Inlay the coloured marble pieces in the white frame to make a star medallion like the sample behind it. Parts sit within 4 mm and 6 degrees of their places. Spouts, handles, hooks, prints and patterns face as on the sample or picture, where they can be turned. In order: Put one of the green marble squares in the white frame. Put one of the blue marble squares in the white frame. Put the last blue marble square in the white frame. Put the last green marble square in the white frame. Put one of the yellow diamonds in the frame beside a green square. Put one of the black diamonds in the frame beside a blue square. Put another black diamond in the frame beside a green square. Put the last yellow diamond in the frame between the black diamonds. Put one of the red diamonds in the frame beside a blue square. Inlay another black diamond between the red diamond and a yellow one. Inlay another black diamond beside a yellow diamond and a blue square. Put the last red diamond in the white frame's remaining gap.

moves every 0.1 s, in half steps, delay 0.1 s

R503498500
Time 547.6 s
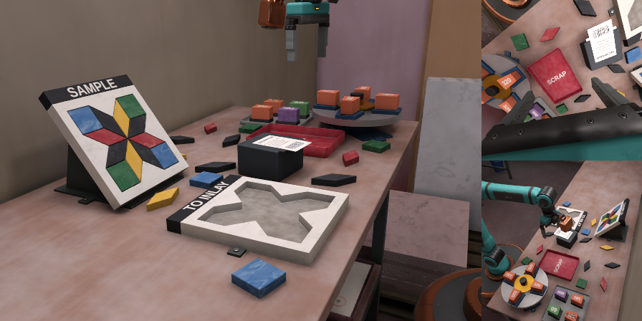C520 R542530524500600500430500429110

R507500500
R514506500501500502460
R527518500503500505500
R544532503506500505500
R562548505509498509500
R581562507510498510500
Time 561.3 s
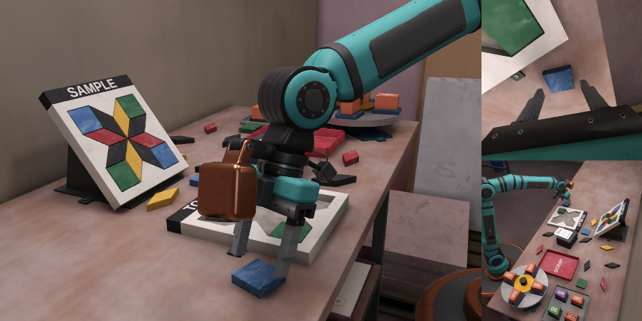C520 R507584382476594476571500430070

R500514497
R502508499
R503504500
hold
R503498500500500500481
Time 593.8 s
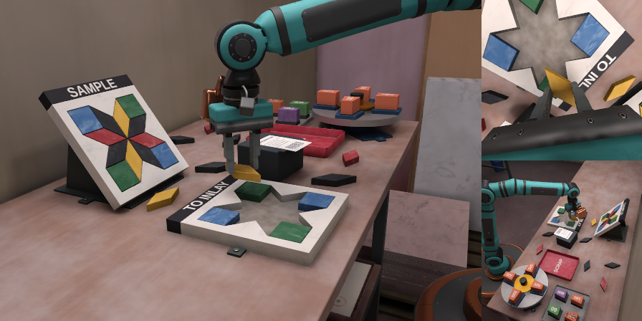C520 R502574445500600501406500465038

R513532476498504501500
R509518491498502501500
R505506497
hold
hold
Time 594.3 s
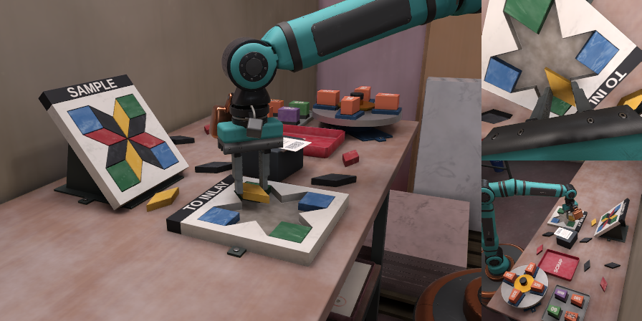C520 R506581439500600500405500469038

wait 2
R501500502
R501504502
R501506502
R503506500
R503506500
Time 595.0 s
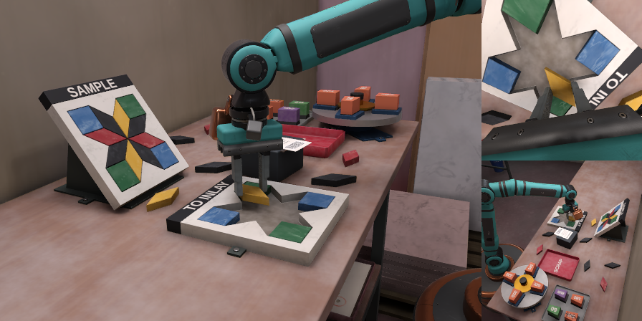C520 R505582439500600500405500469038

R503506500
R501506502
R501506502
R501506502
R501504502
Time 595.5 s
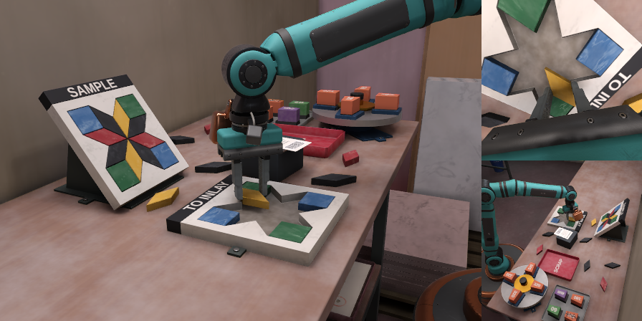C520 R505584440500600500405500469038

R501502502
hold
hold
hold
R502496499500500500510
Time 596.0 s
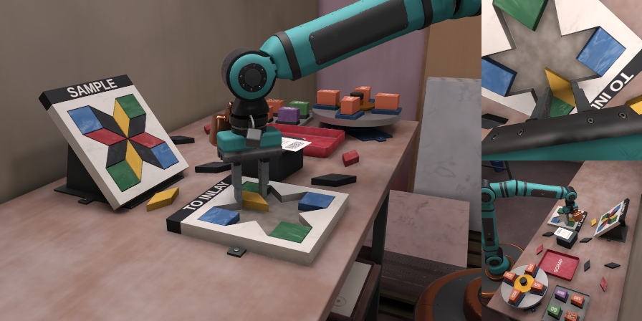C520 R505585440500600500405500469038

R502496499500500500508
hold
hold
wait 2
R504488502501498502500
R509478506501494502508
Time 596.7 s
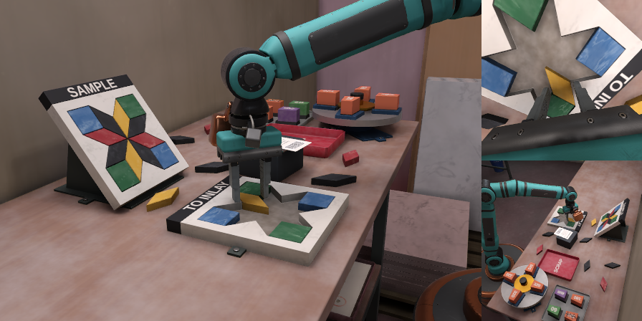C520 R505585440500600500405500469046

R522466514504488502500
R538460522507480503500
R555458533510470503500
R566462542511462505500
R575470548512458506500
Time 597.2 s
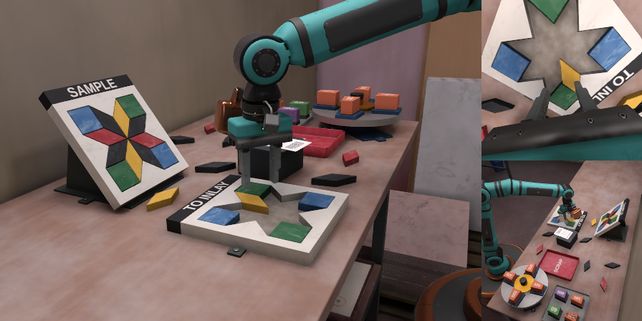C520 R511578444498600504410500457054

R577476551513458508500
R579482550511458509500
R579486550511456509500
R579492550511456509500
R579496550510456510500
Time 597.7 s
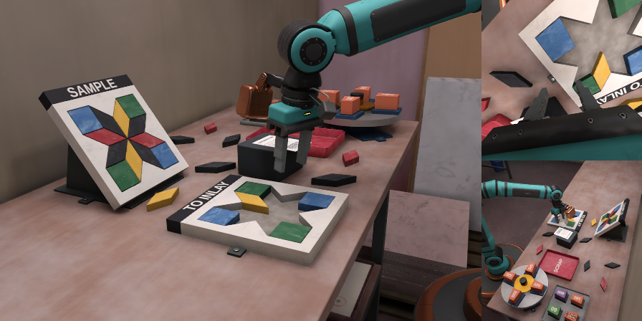C520 R527574455490599510428500431054

R579500550510456510500
R577504551508456511500
R575510548508458511500
R570516544505462511500
R561524538504468509500
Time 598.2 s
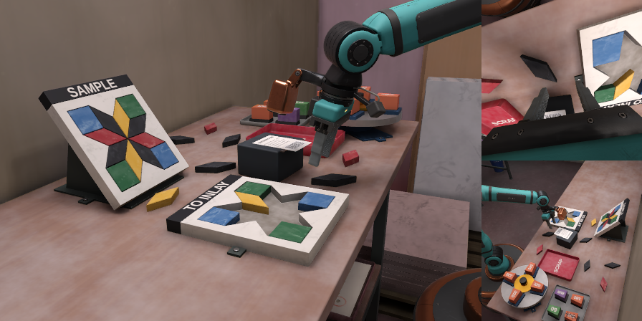C520 R544576466477597511456500410054

R551530530503474508500
R534530520503482505500
R520526511502488503500
hold
hold
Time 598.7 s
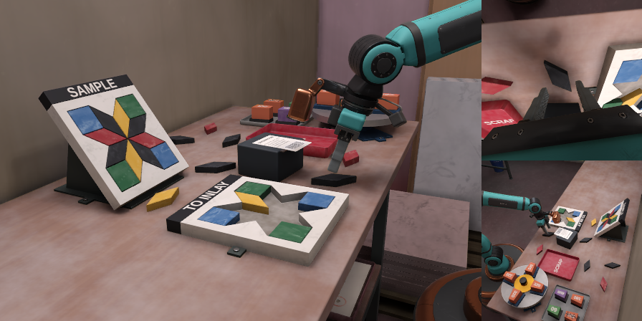C520 R551581470472596509469500405054

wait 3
R500504500
R498512501
R497520502
R497522502500500500493
R498520501
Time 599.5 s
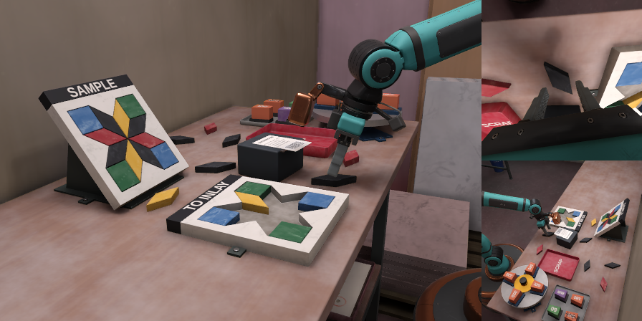C520 R550584471472596509469500405054

R500516500
R502512499
hold
hold
hold
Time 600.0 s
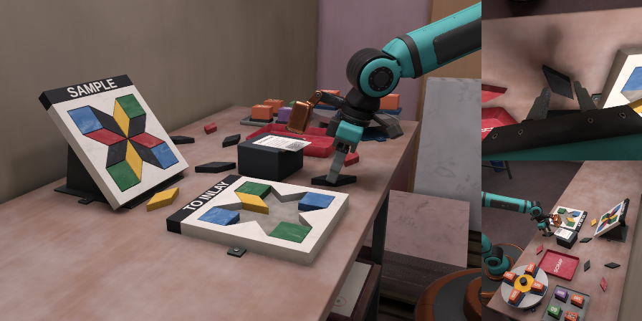C520 R550587471472596509469500405047

R503498500500500500482
hold
hold
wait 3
R499488498
R499476496
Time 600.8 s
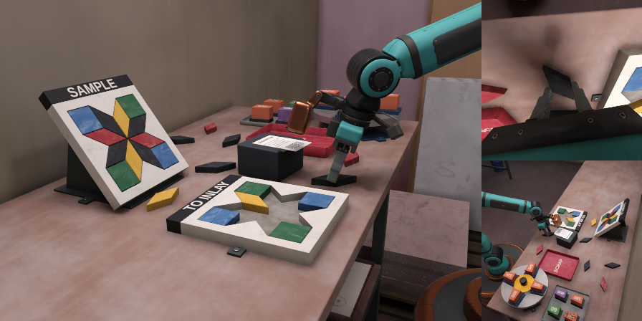C520 R550587471472596509469500405038

R494458487501502502500
R487442475
R473434451500506500500
R458434429500508500500
R446446409500510500500
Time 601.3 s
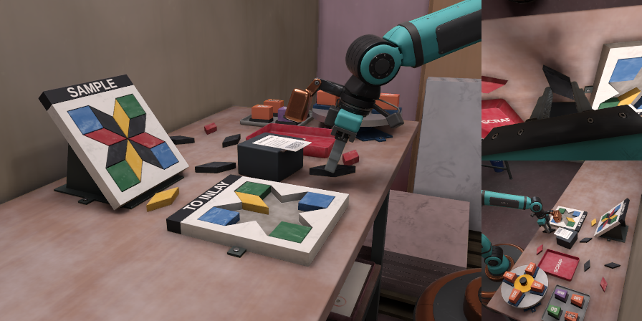C520 R548579467472596510468500405038

R440460398500510500500
R436478391498510501500
R435492389498512501500
R436506396498512501500
R443518405500510500500
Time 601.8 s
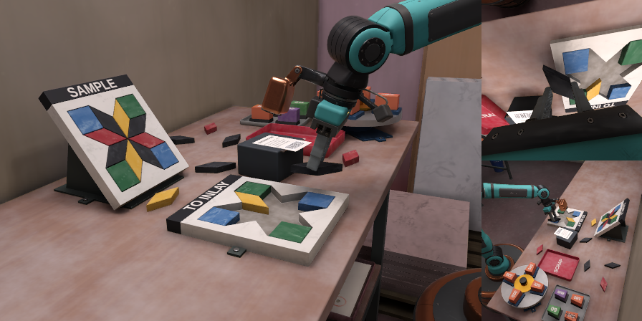C520 R535572447473596512460500408038

R456528423500508500500
R470534443
R483532465498504501500
R492526481
R498516494
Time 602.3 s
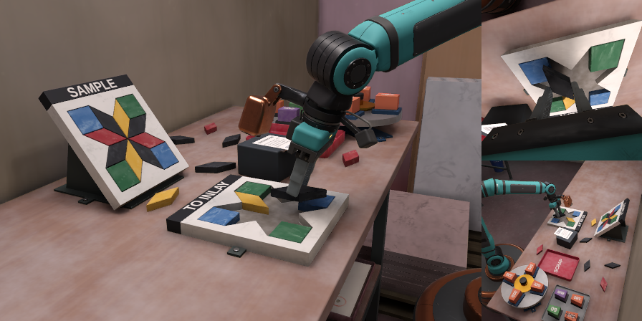C520 R525578430474596514455500411038

hold
hold
hold
hold
R503500500
R503502500
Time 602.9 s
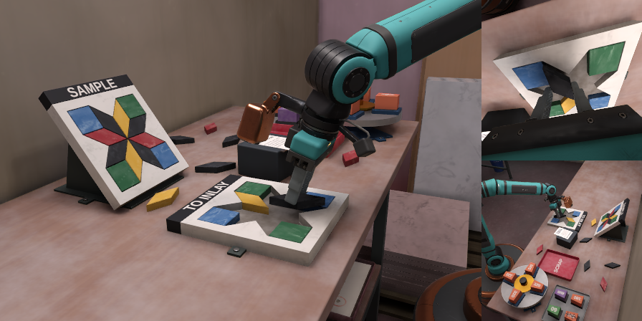C520 R525580430474596513454500411038

R503506500
R502506499
R502506499
R502506499
R504506499
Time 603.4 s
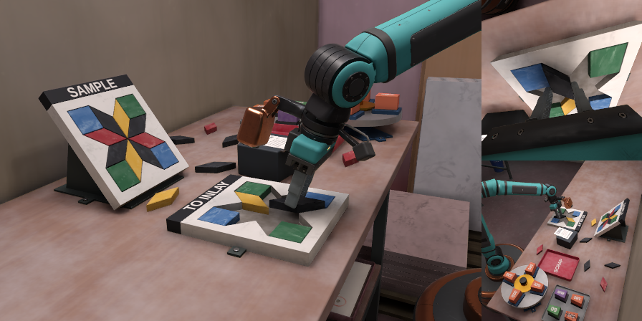C520 R525582430474596513454500411038

R504506499
R504506499
R504506499
hold
hold
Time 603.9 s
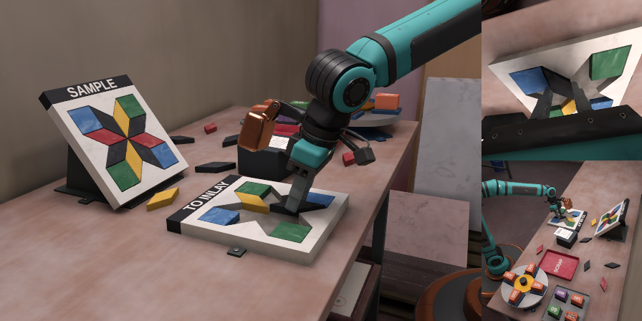C520 R525584430474596513454500411038

R503498500
hold
hold
R503498500500500500510
R503496500500500500508
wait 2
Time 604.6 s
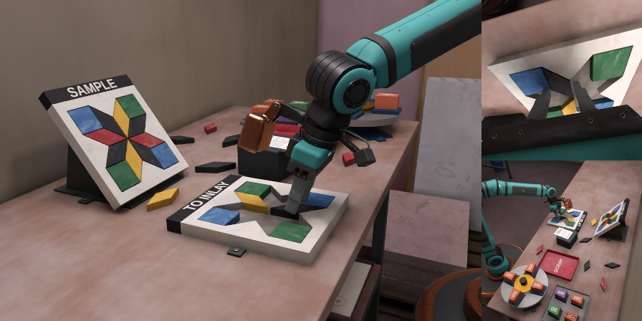C520 R525584430474596513454500411046

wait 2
R500488503500498500500
R492478506500496500508
R475464517501492502500
R456458531501488502500
R431454551501482504500
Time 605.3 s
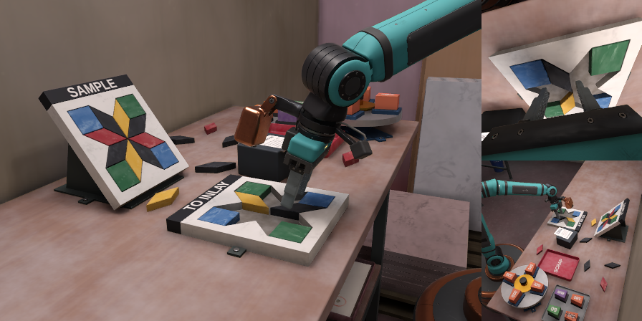C520 R523581432473596513457500410054

R415456567501478504500
R407460583502476506500
R406466593503476505500
R411472604503478505500
R418478609501480504500
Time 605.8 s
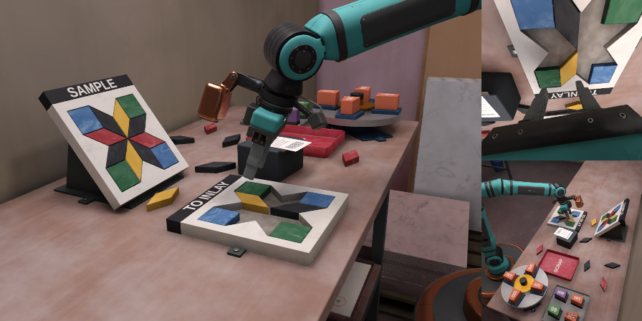C520 R505573447469595509472500404054

R428484617501484504500
R436490621501488504500
R448500627502492503500
R456506629501494502500
R466518626
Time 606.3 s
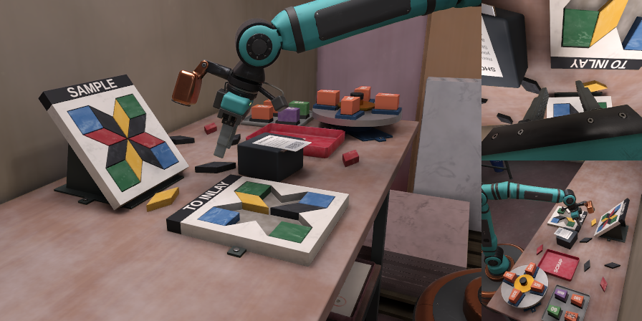C520 R489571472467594506482500402054

R475526618
R486538598
R493544573
R498540543
R501534522
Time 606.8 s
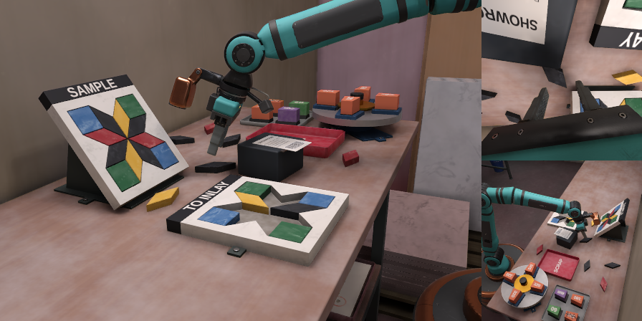C520 R484578493466594505483499401054

R501518509
hold
R503498500
hold
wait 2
R500504500
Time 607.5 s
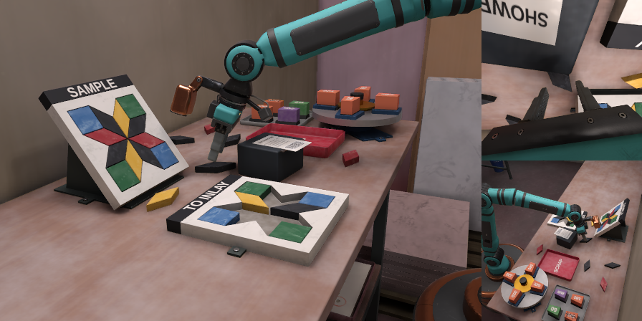C520 R484582495466594506483500401054

R498512501
R496520501
R496522501500500500494
R497518500
R500514500
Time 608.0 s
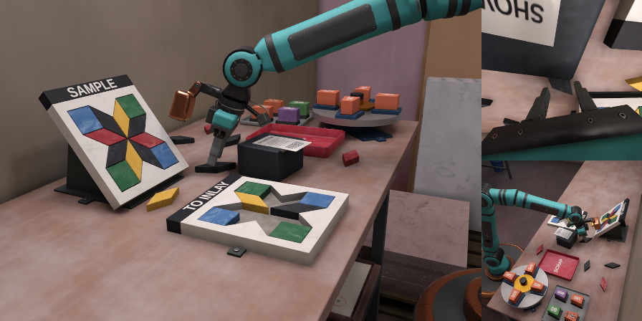C520 R483585495467594506483500401048

R502508499
R503504500
hold
hold
R503496500500500500481
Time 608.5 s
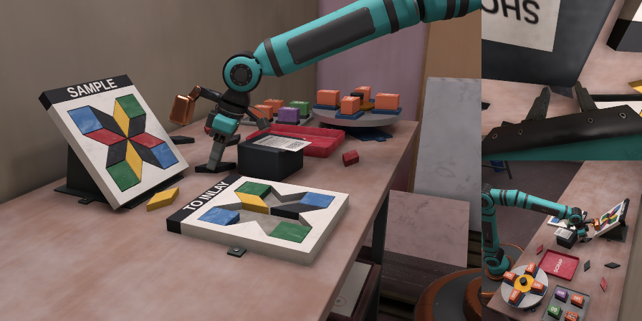C520 R483587495466594506483500401048

hold
hold
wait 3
R505484504
R510468508
R519442513501498502500
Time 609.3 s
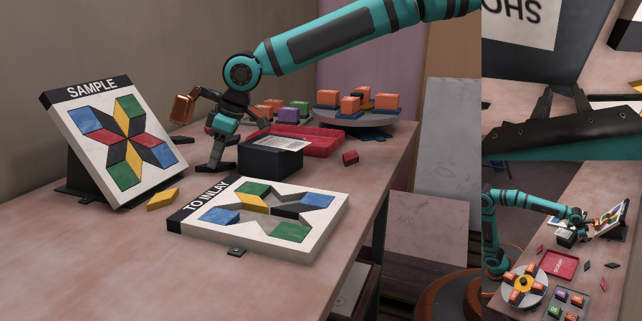C520 R483587495467594506483500401038

R529418517501496502500
R536392514500490500500
R539374507500486500500
R537366484500476500500
R535372456500468500500
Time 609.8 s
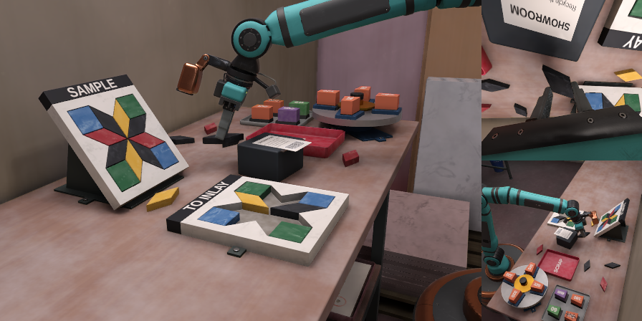C520 R490565498466594503491500400038

R529394423500460500500
R524422402500454500500
R520454389500452500500
R518476380497450500500
R518498375497450500500
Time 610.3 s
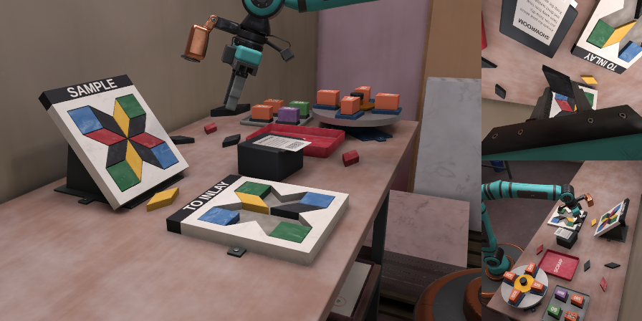C520 R495549481466594494519501402038

R519512374497450500500
R522524372500450500500
R525534372500450500500
R530544372500450500500
R534552374497450500500
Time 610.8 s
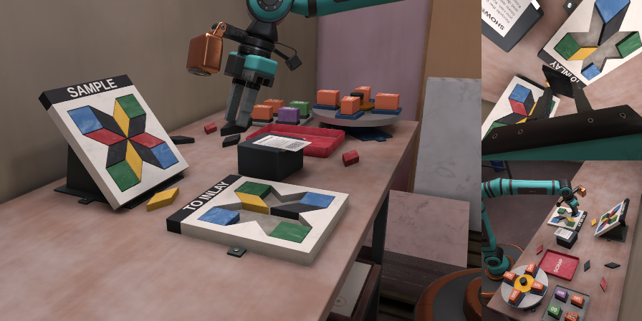C520 R499553454471594483553501415038

R538560373497450500500
R542568375497450500500
R544574381499454498500
R543576391500458500500
R537574410500464500500
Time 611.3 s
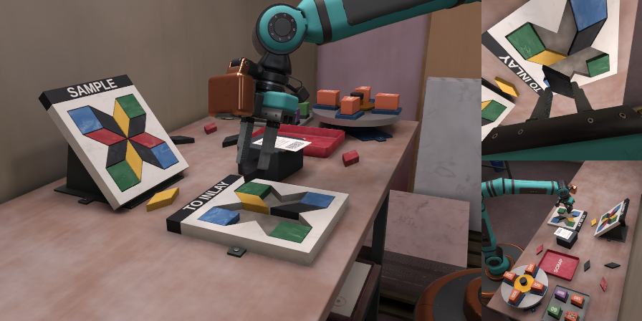C520 R507567428479594474580501439038

R531566432498472501500
R522554458497480500500
R514540475499488498500
R508522490
hold
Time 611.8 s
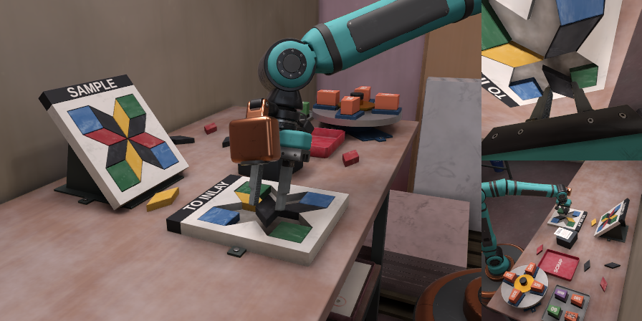C520 R512579417484594470589500454038

hold
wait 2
R503500500
R504502502
R504504502498502501500
R502506503
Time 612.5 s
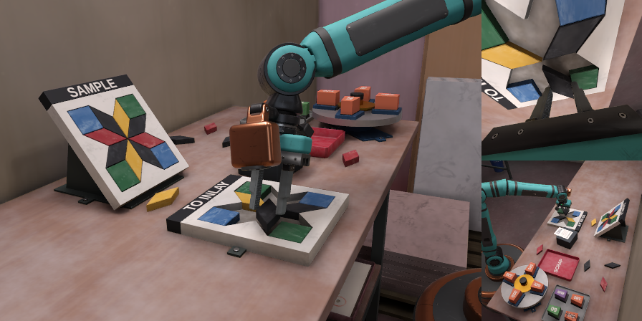C520 R512580417485594470589500454038

R503506500
R503506500
R502506499
R502506499
R502506499
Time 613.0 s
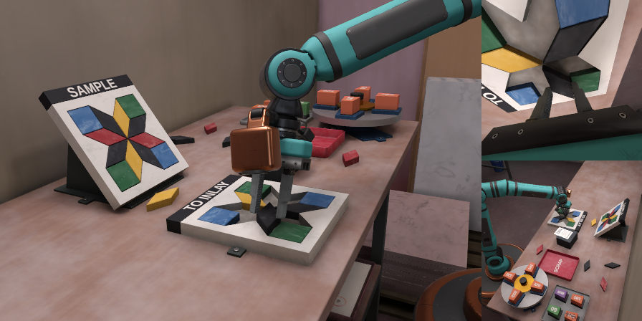C520 R512582417484594470589500454038

R502504499
R502502499
hold
R502498499
hold
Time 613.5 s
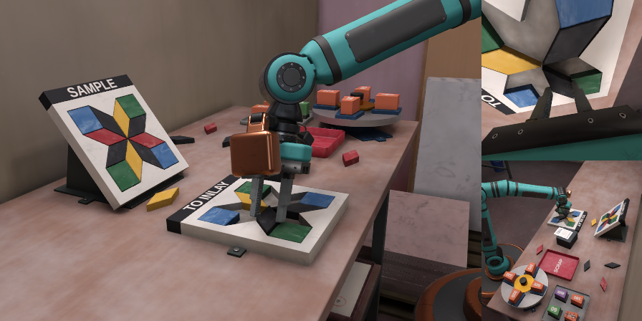C520 R512584417484594470589500454038

hold
R502496499501500502510
R502496499501500502508
hold
R503498500
hold
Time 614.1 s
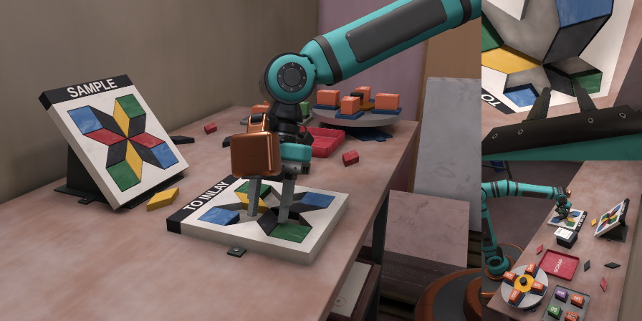C520 R512584416484594470589501454046

hold
R500486503
R493474507500498500509
R474462518500494500500
R453456533500490500500
R426458552498484501500
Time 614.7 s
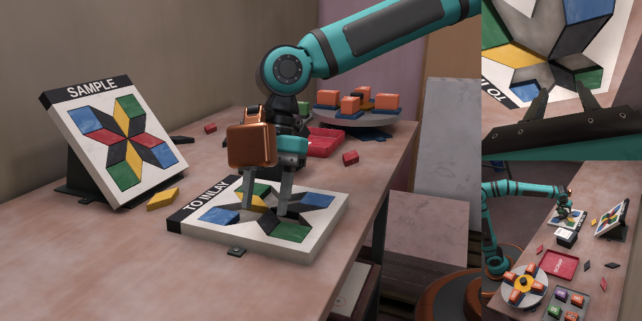C520 R509580418484594470590501455055

R406462564498482501500
R392470573498478501500
R386480578500478500500
R384488579500478500500
R384496579498478501500
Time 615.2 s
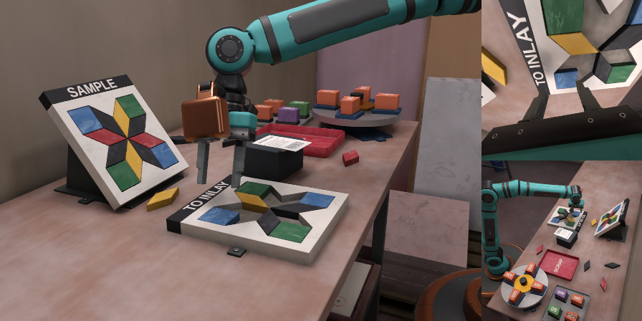C520 R488574432489594467595500469055

R389506578498478501500
R395516574498480501500
R412526562500482500500
R430532547500486500500
R457532530
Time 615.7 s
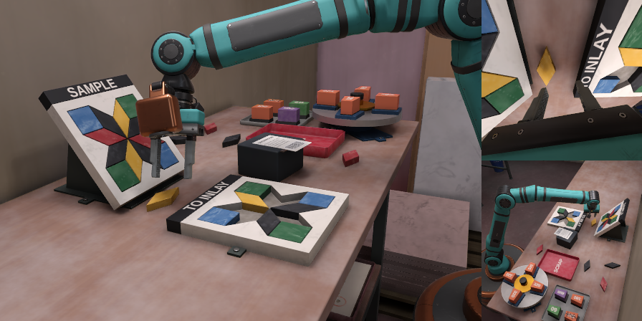C520 R465577447494593465599500483055

R477528516
R493516507501498502500
hold
hold
hold
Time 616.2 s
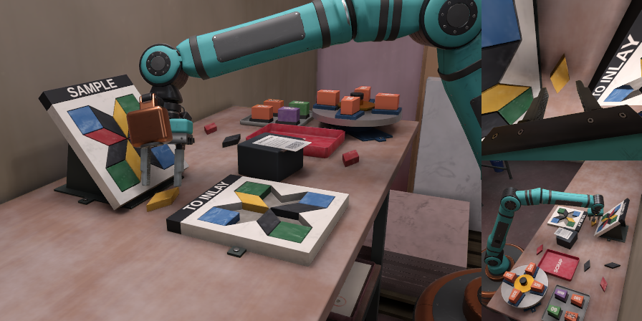C520 R461582450495594465599500487055

R502504499
R502510499
R502518499
R503520500500500500493
R503520500
R503516500
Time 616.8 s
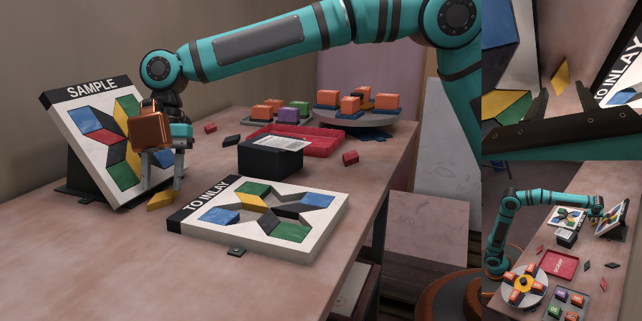C520 R461584450495594465599500487047

R503510500
hold
hold
R502498499
R502498499498500501481
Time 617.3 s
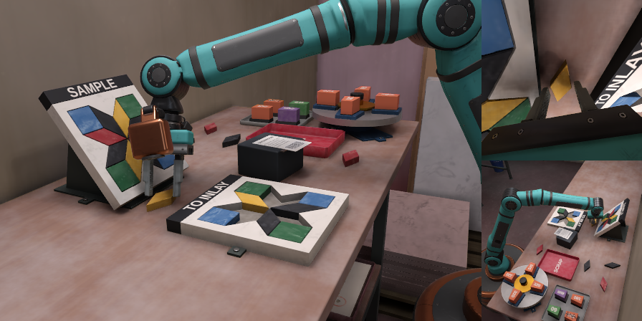C520 R461587450495594465599500487048

hold
R503496500
R503496500500500500500
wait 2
R504486499500502500500
R508474497500506500500
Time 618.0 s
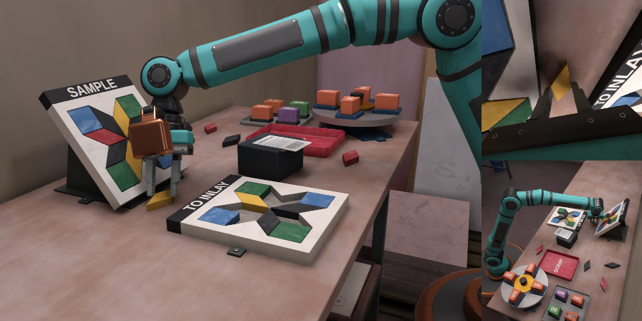C520 R461587450495593465599500487038

R517456493500516500500
R526446489500524500500
R539444482501534502500
R548448478501542502500
R553456475498546501500
